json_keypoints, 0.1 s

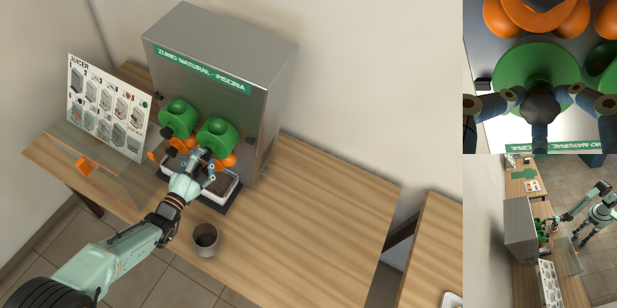R 708 -208 307, 94 -35 2, 29 82 49, 33, tips 0 -24 146, 21 11 146, -22 13 145. Base. Camera 229 -330 1095, 53 5 -84, 12 -99 2
{"arm": {"points": [595.2, -166.5, 304.0, 700.1, -229.8, 293.9, 715.5, -186.3, 319.5], "thumb": [0.0, -23.7, 145.9], "index": [21.1, 11.3, 145.5], "middle": [-22.2, 12.6, 145.4]}, "base": [0.0, 0.0, 0.000]}

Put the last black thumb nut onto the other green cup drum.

{"arm": {"points": [598.5, -167.1, 304.3, 705.5, -224.4, 297.5, 716.9, -192.0, 316.6], "thumb": [0.0, -20.8, 144.9], "index": [17.1, 9.3, 144.0], "middle": [-18.2, 9.5, 143.9]}, "base": [-0.1, 0.0, 0.000]}
